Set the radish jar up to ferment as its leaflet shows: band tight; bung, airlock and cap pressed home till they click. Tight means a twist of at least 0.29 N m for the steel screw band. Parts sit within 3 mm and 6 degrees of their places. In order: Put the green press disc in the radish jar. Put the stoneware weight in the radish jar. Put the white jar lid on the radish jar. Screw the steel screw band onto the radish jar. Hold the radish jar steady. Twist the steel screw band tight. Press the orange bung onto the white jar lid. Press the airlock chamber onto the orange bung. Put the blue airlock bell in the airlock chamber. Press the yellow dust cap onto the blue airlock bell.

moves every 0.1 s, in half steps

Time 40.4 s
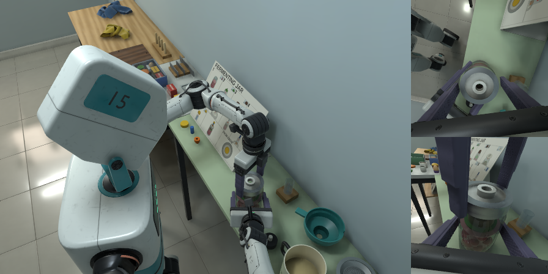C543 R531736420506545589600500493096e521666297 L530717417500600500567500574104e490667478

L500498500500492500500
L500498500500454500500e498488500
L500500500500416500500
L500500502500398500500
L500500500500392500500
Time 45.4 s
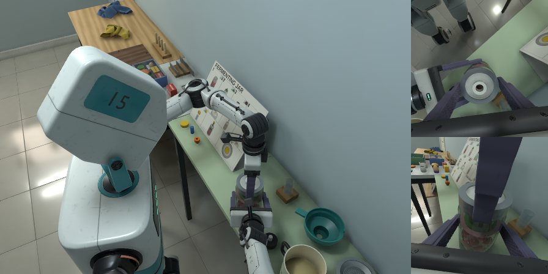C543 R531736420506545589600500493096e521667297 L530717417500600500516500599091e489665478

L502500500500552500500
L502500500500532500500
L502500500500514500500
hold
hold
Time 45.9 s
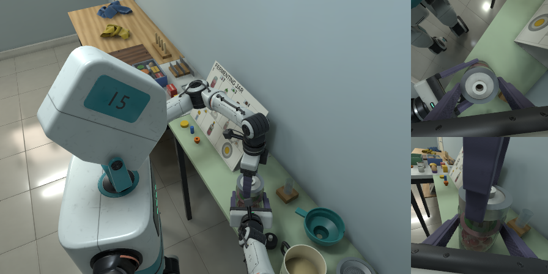C543 R531736420508545589600500491096e521664298 L531717417500600500533500594091e490666478

R500500500500500500500
hold
hold
hold
R500500500500498500532 L498500500500502500516
hold
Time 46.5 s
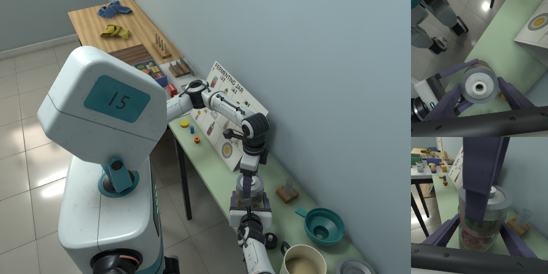C543 R531736420509545589600500490096e521663299 L531717417500600500534500594092e490666478

hold
L500500500
hold
hold
hold
hold
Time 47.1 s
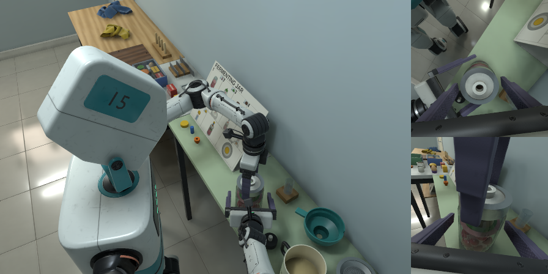C543 R531736420508545589600500491128e521664298 L531717417500600500535500594107e489666478

R500486480 L500478500
R497472458 L500454502e496464497
R495462446 L493440511e486448504
R495462444 L484440530500500500460e476458519
R495462442 L471454562500500500460e455464544
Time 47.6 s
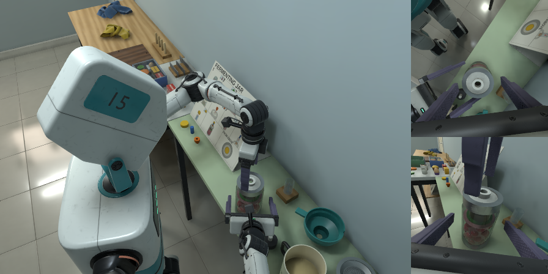C543 R531729410508544589600500491128e516662285 L529706420500600500535500594107e487658480

R496460434 L456472586500500500460e434478567
R502454415500502500500 L446490601500498500500e423500576
R509452396500508500500 L443504608500492502460
R524452388500520500500 L443518610500466502465
R537456393500532500500 L443526610502436502500
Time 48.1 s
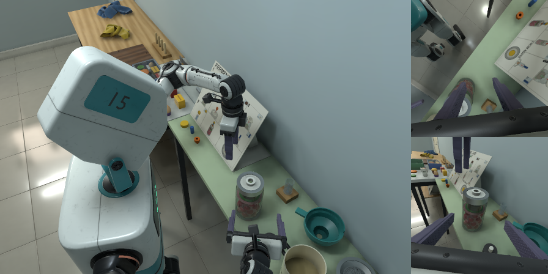C543 R533717385516545588599499483128e497665258 L515704447501600499524500597067e465659499

R538464415500532502500e425476447 L443534608502422502500
R531472440500524502500e445498462 L443538606500420502500
R518486468500514502500e471506481 L446544603500422502500
R507496489 L448550603500422502500
L448556599500422502500
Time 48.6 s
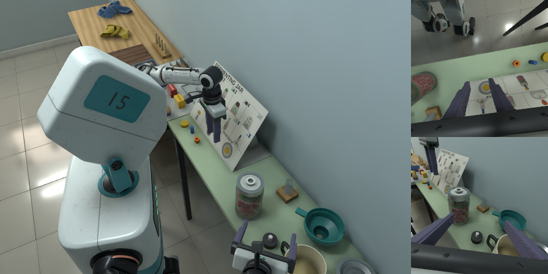C543 R539710371531544584594500465128e485664249 L500715476501600499452501588047e436669511

L449562595502420502500
L453568592502420502500
L455574588502422500500
L458580582502424500500
L463580573500428500500
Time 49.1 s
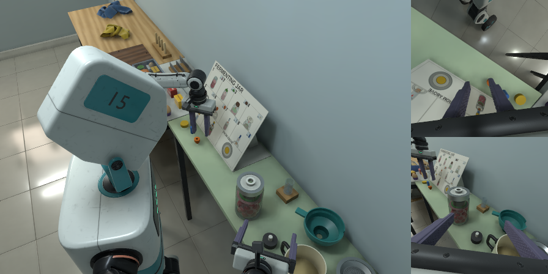C543 R539710371531544584594500465128e485664249 L487735500500600500405500531047e413676511

L474570554500452500500
L484556532502476500500
L494532515
hold
hold
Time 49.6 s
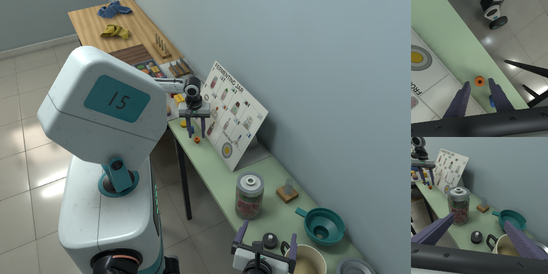C543 R539711371531544584594500465128e485664249 L483747509500600500400500507047e407676509

L500498498500500500500
hold
L500502500
L500510500
L498520498
L500526498
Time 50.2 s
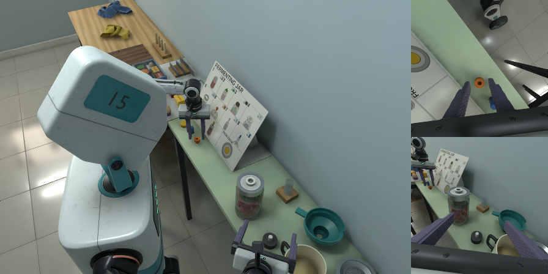C543 R539711371531544584594500465128e485664249 L482750508500600500400500507047e407676509

L500526500
L500518500
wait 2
L500498500500500500460
L500500500500500500460
L500500500500500500460
